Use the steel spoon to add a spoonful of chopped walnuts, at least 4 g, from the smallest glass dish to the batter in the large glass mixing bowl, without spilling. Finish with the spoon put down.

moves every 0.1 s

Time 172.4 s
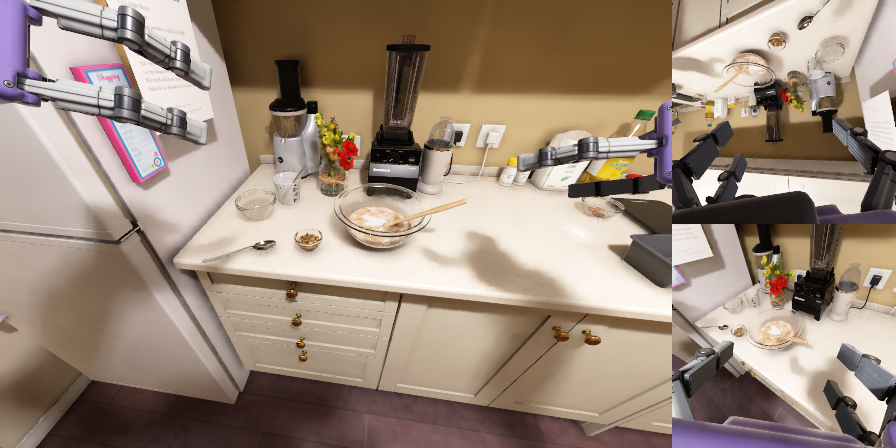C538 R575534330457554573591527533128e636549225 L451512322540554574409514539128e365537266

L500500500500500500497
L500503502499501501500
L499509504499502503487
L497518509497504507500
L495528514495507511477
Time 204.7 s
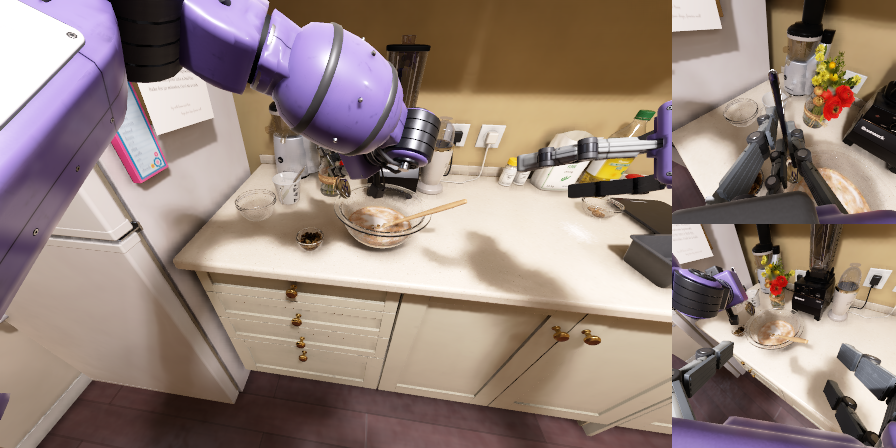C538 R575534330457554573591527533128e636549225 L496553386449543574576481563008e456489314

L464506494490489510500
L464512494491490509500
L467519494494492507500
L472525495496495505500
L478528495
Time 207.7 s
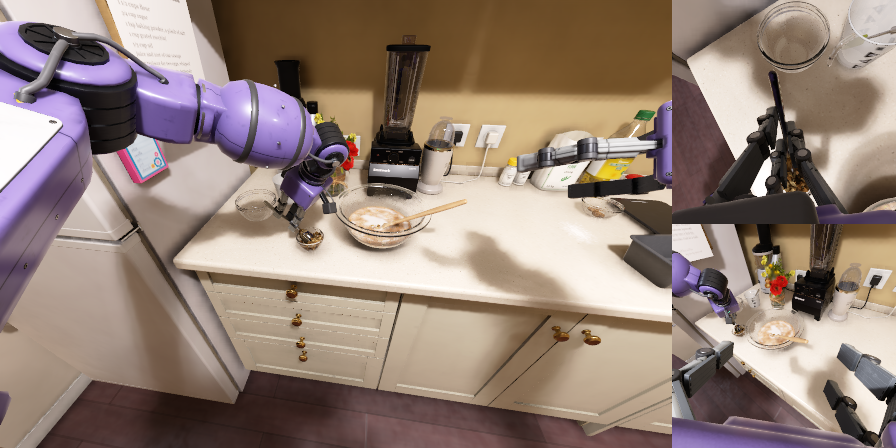C538 R575534330457554573590527533128e636549225 L468591380457587522547501589008e433507319

L490501497493489488500
L490500499494491487500e481502495
L490502500494494486500e481502495
L492503501494497485500
L493505502493499484500
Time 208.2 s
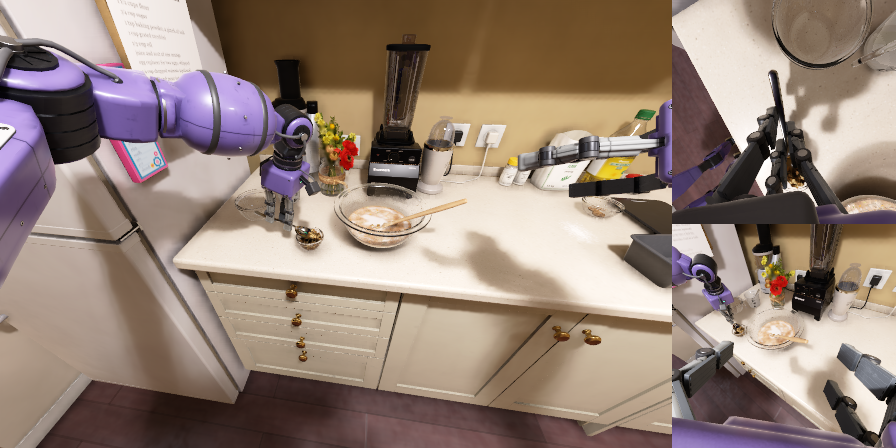C538 R575534330457554573590527533128e636549225 L463592380480598505536502593008e422509316

L494507502493500484500
L496508502494500483500
L497508501494500483500
L498506501493500483500
L500504500493500483500
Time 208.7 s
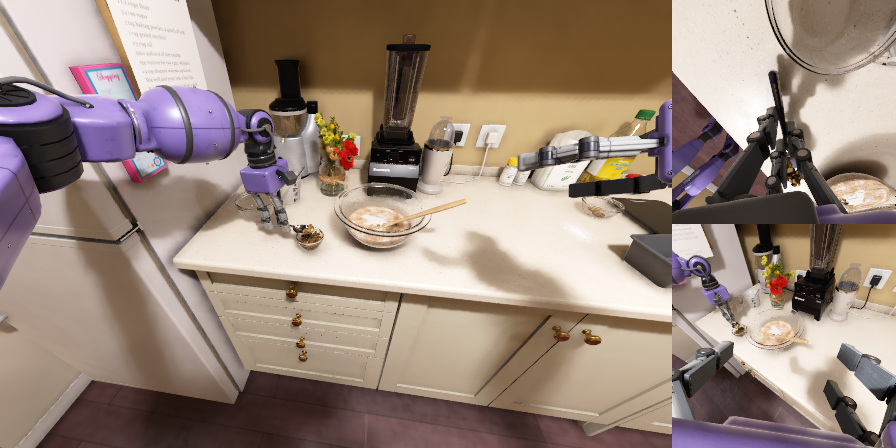C538 R575534330457554573590527533128e636549225 L461595381513599492536503593008e413518314

L501502499494500485500
L501500499496500489500
L502498500497500492500
hold
hold
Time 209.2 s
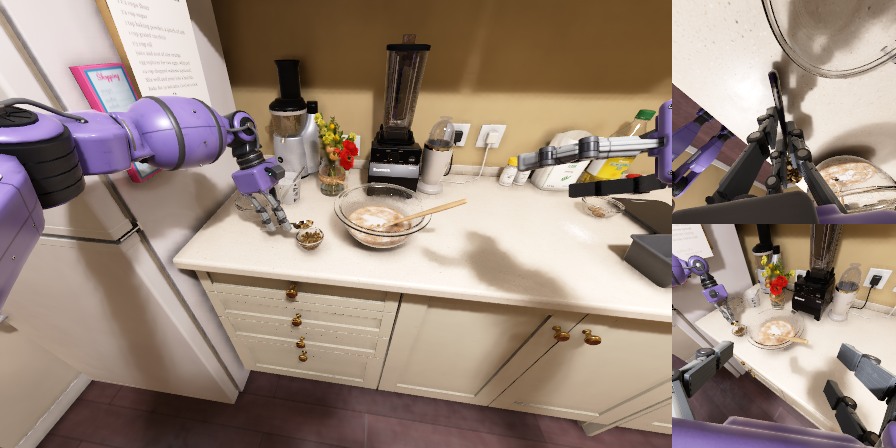C538 R575534330457554572591527533128e636549225 L462595381528595486537503593008e410523314

hold
hold
hold
hold
L501492498501498501500
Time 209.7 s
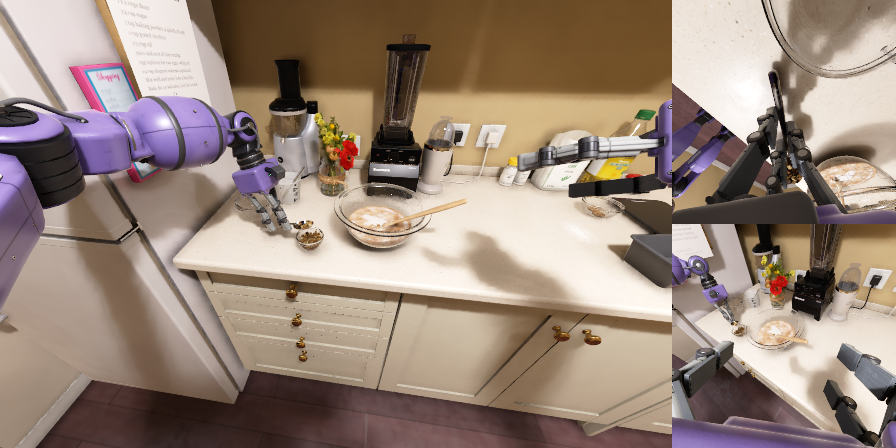C538 R575534330457554573591527533128e636549225 L462595381528595486537503593008e410523314

L502484497502495502500
L506474497503492504500
L511469497503489505500
L519473499503488505500e506478499
L526481502502489504500e514482503
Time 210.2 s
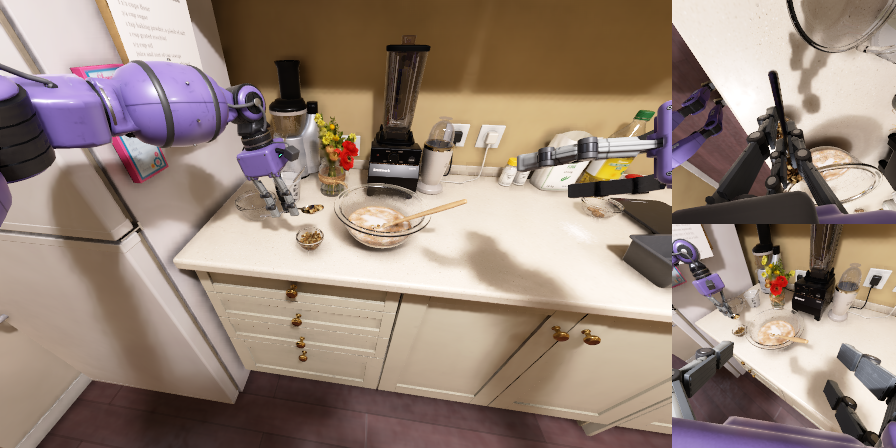C538 R575534330457554573591526533128e636549225 L468582380522598496519500598008e409513311

L531487504502491504500
L531491505502491504500
L532490507504493506500
L531490508506495509500
L527490509508498512500
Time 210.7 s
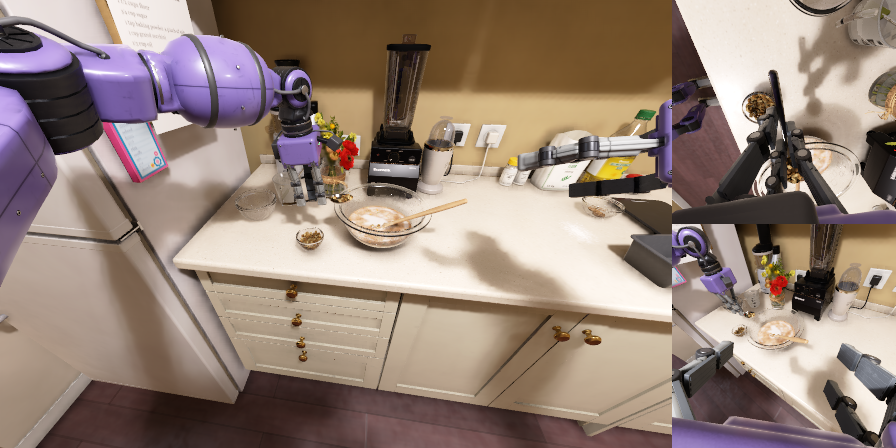C538 R575534330458554573591526533128e636549225 L486576383508599506506493600008e423507316

L523491509509501514500
L519492508509503515500
L517492508510504515500
L515493508511506513500
L513493506512507511500
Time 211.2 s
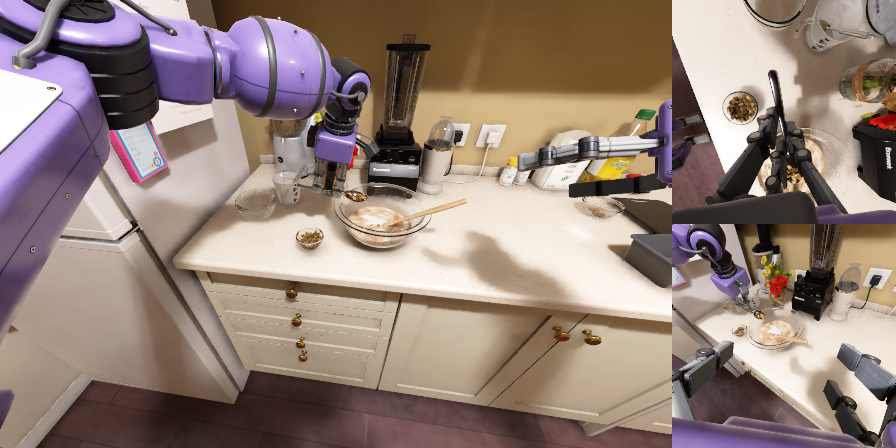C538 R575534330458554573591527533128e636549225 L495571388483595526517477596008e441501318

L509495505513508510500
L507495505513509509500e508487496
L506496504513510507500
L507495504513510507500
L506497503513509507500
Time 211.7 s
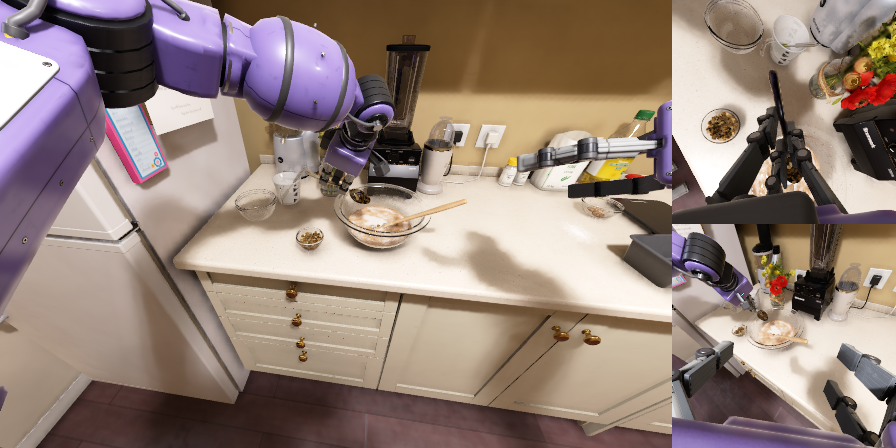C538 R575534330457554572591527533128e636549225 L500569390476581553539458582008e445495316

L507496502513509507500
L507496501513510508500
L508495501513510508500
L508496501513510507500
L507497500513510507500
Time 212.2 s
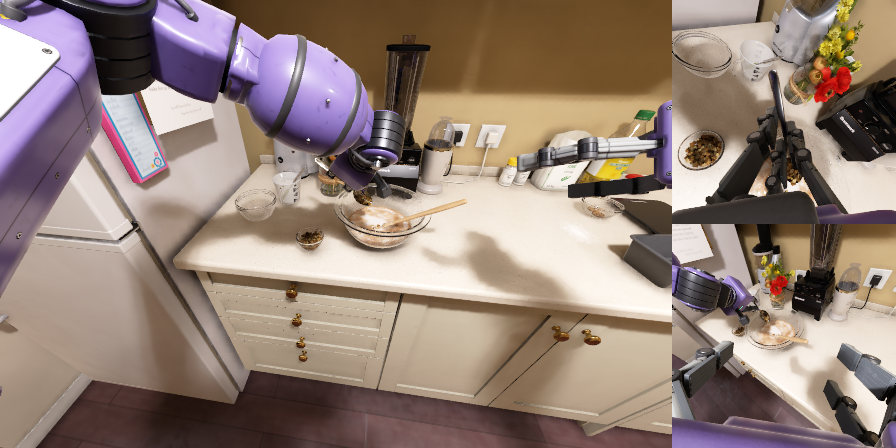C538 R575534330457554572590527533128e636549225 L504567391478561576559447560008e447492315

L507497499513509508500
L508497498513509508500
L509497498513510507500
L508498498513510507500
L508499497513509508500e511502501
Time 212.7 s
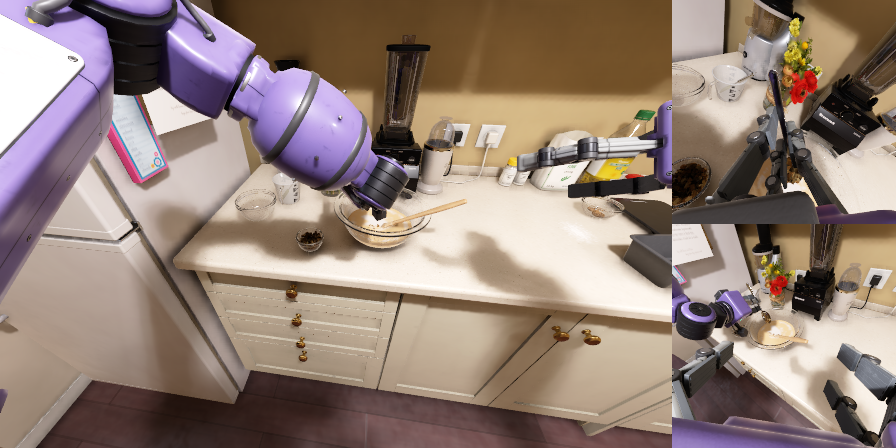C538 R575534330457554572591527533128e636549225 L508565390486539591575444536008e450492315

L508499497512508507500e511502501
L506498497509506505500e506502501
L503500497505504503500e504500500
L501500499
hold
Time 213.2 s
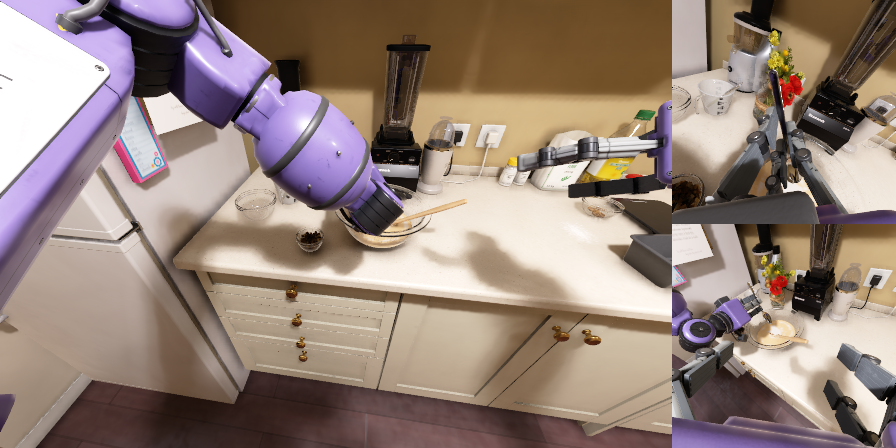C538 R575534330458554572591527533128e636549225 L510565388493525597582447520008e454492315

L501500500500500500500
hold
hold
hold
L497498500498498500500
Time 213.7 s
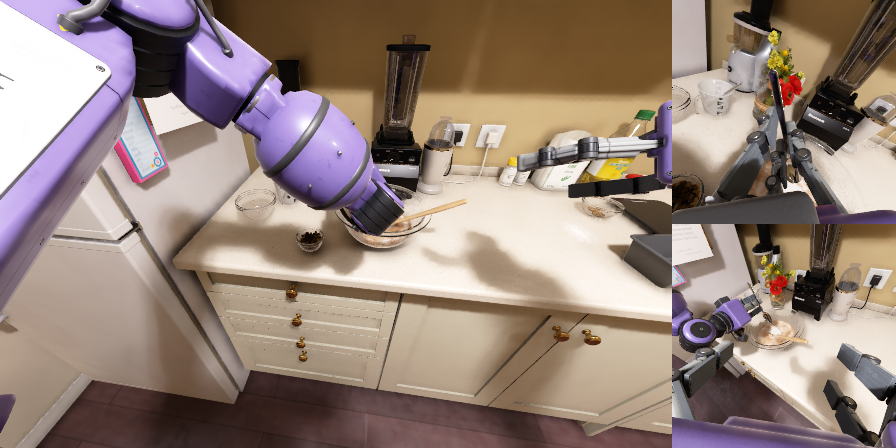C538 R575534330457554572591527533128e636549225 L510565388493525596582447520008e455493315

L494496500496496499500
L490494500494492497500
L487492499491488496500
L486491498489487495500
L484492497489487495500
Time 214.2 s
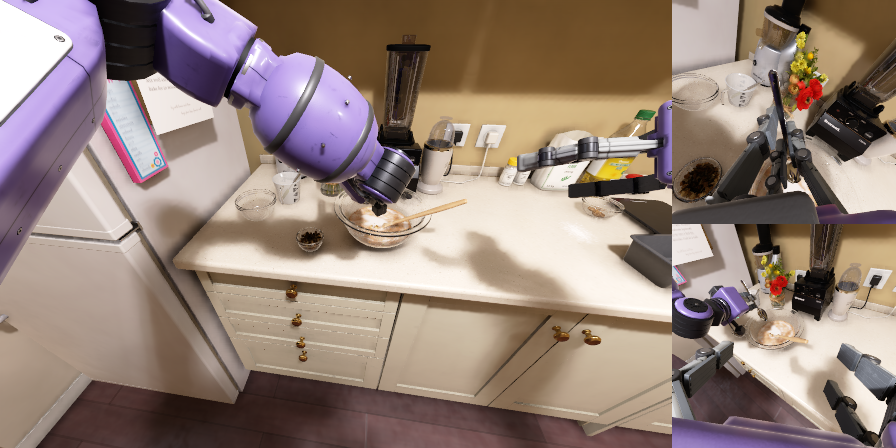C538 R575534330457554573590527533128e636549225 L505562388479539590574447541008e452489313

L482493496489487495500
L481495495489487494500
L478498495489487494500
L476501494489488493500
L474505492489489492500
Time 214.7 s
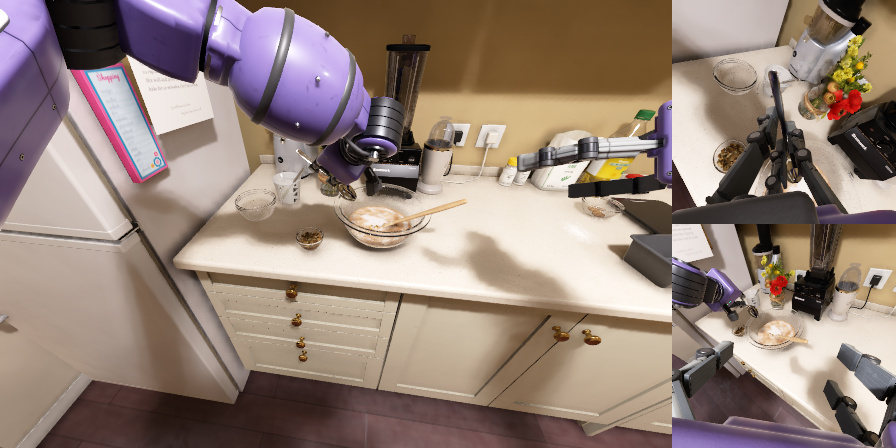C538 R575534330457554572590527533128e636549225 L492560385464562570552451570008e444487312

L471509491489489491500
L468514489489489490500
L466519488490490489500e466505495
L464522487490491488500e463506493
L464521486490491488500
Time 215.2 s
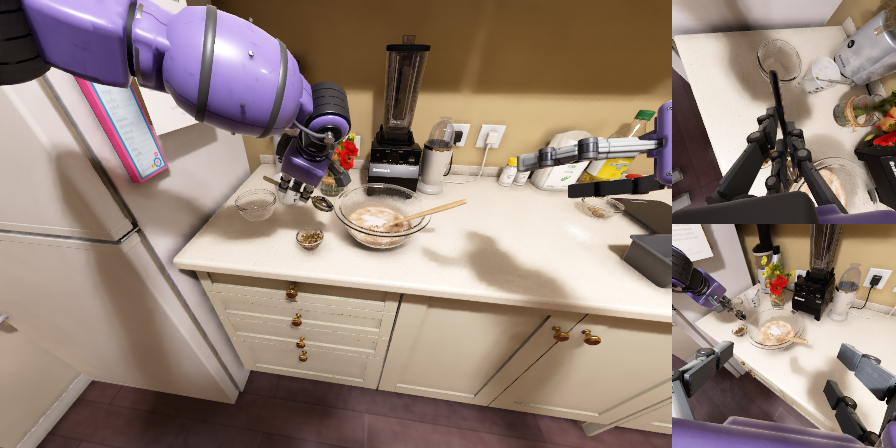C538 R575534330457554572590527533128e636549225 L473570378468582548528459587008e427489310

L466521484490491488500
L467522484490491488500
L467522484490491488500
L467522484489490489500
L469525484489491489500
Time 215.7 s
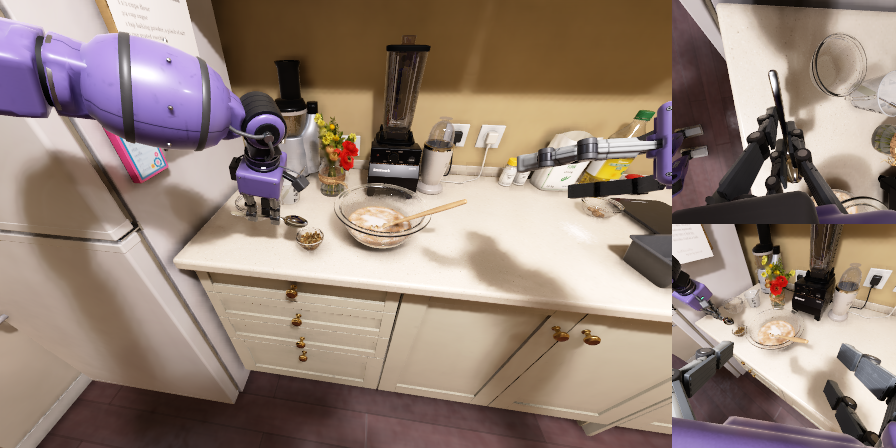C538 R575534330457554572590527533128e636549225 L455582370482595526503474597008e406497304

L470529485489492488500
L472534487488494489500e478516490
L476537489488496490500e486515495
L483533493491498493500e492514499
L490525496494499496500e496514502
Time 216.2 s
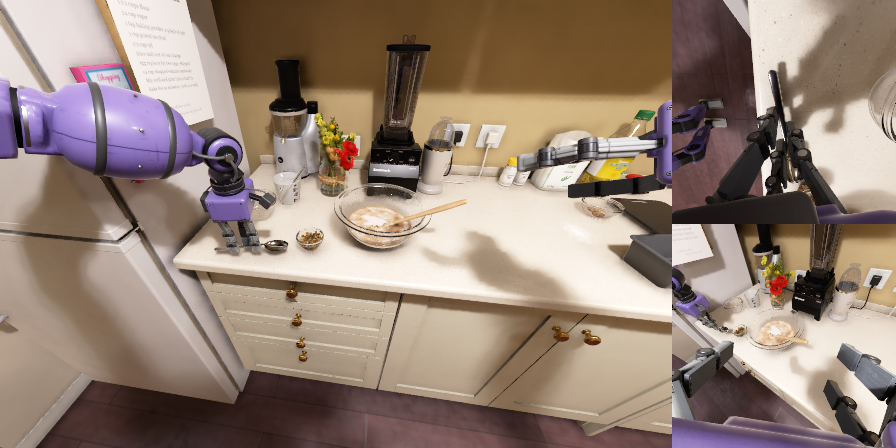C538 R575534330458554573591527533128e636549225 L443599364497600506492494600008e395505300

L496517498497500498500e499508502
L500510499e501503502
L501504500e501503502
Le500500500
hold
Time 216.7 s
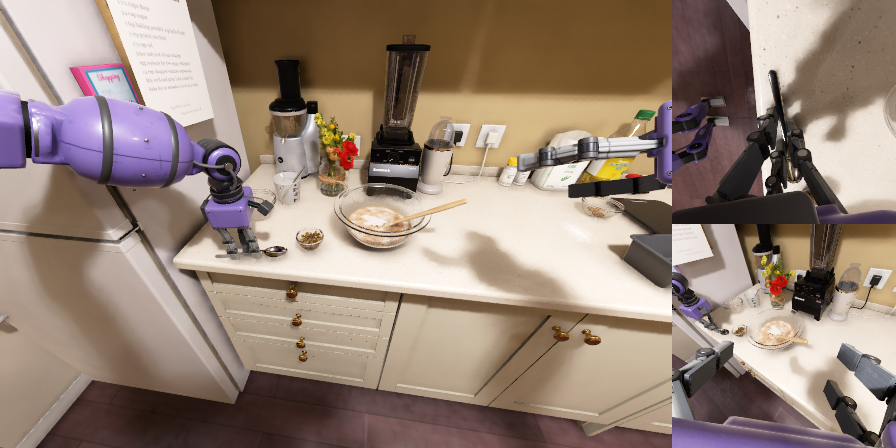C538 R575534330457554573591527533128e636549225 L442604363499600503492497600008e395508300

hold
L500501500500500501518
hold
hold
hold
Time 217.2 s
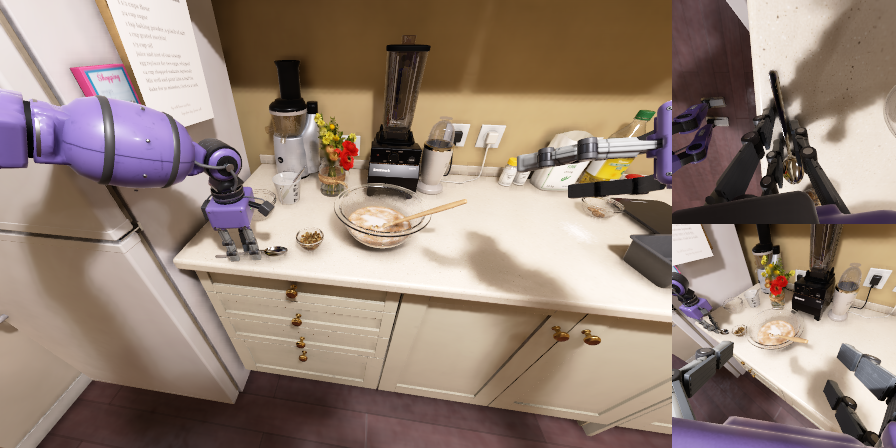C538 R575534330458554572591527533128e636549225 L442604364498600504492496600024e395508301

hold
hold
L500500499
L500495499
L500488499500500500508
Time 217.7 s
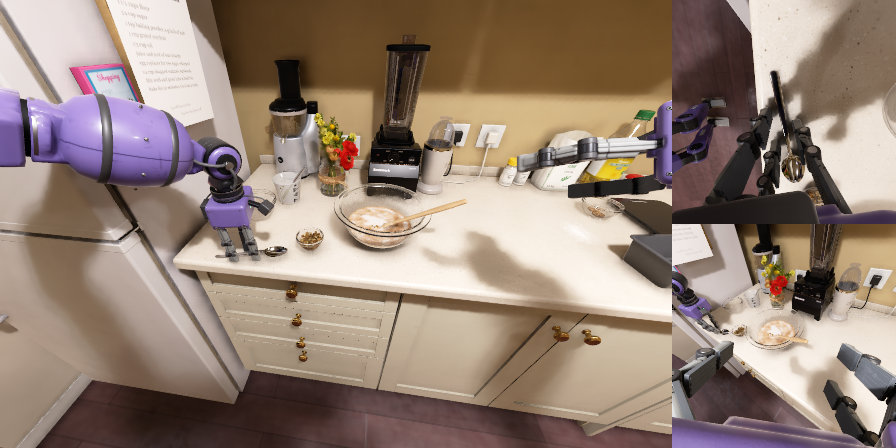C538 R575534330457554572591527533128e636549225 L441604363498600503492497600026e395508300

L503477496503500500500
L507469491507500502524
L511468486512500503500
L515472482515501503539
L515475481515501504500
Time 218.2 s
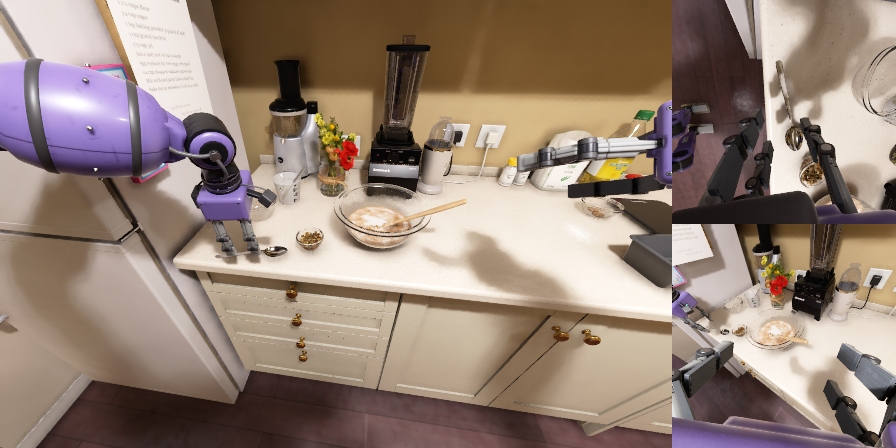C538 R575534330457554572590527533128e636549225 L447587356494597524494476597060e389501292

L514477483514500504520
L510483487510500502500
L506490492506500501500
L503496497
hold
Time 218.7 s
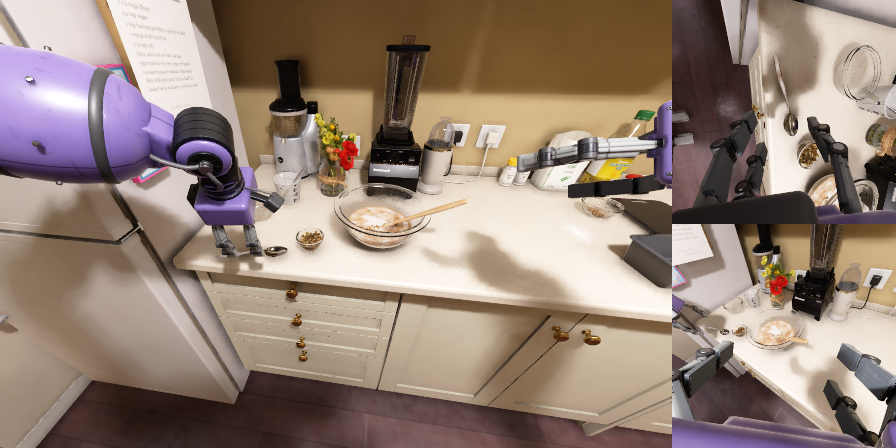C538 R575534330457554572590527533128e636549225 L451580351491592537494462592070e386499288

hold
L500500500
hold
hold
hold
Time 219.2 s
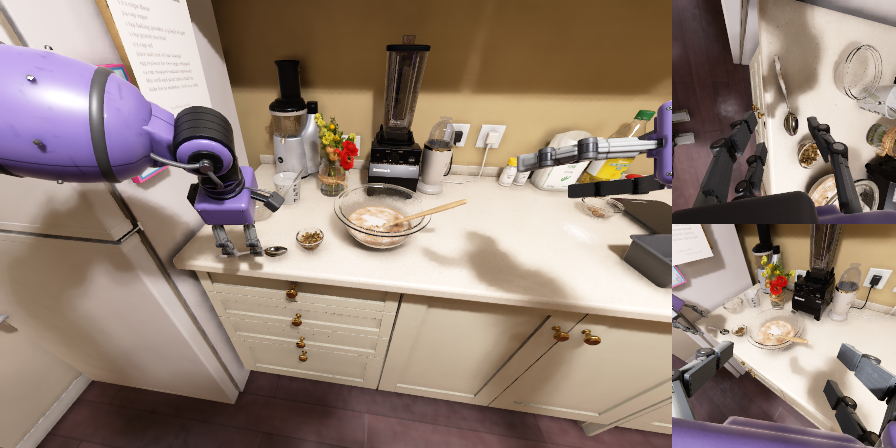C538 R575534330458554573591527533128e636549225 L451580351491593537495463593070e386499288

hold
hold
hold
hold
hold
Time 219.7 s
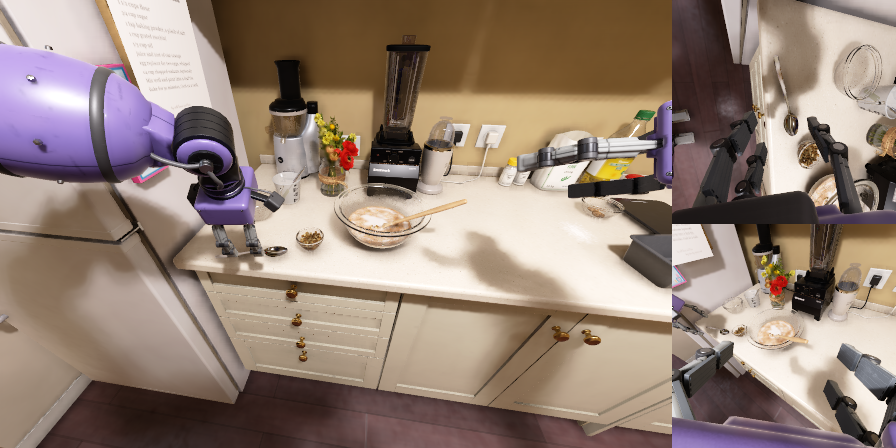C538 R575534330458554573591527533128e636549225 L451580351491593537494463593070e386499288

hold
hold
hold
hold
hold
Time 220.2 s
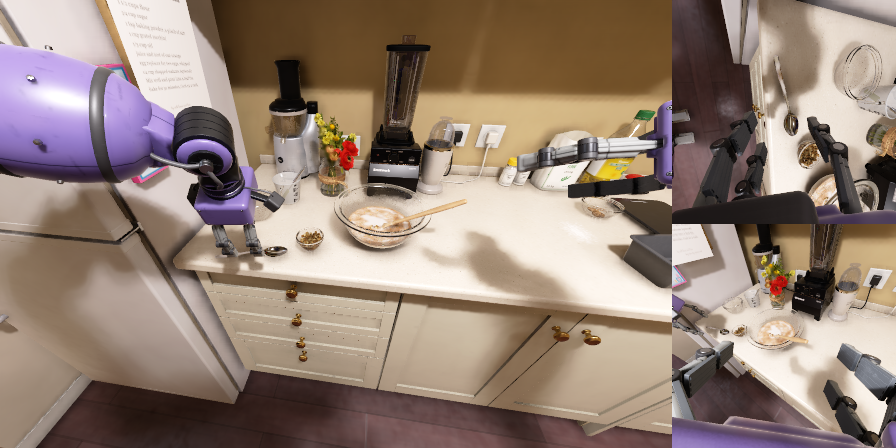C538 R575534330458554573591527533128e636549225 L451581351491593537494463593070e386499288

done
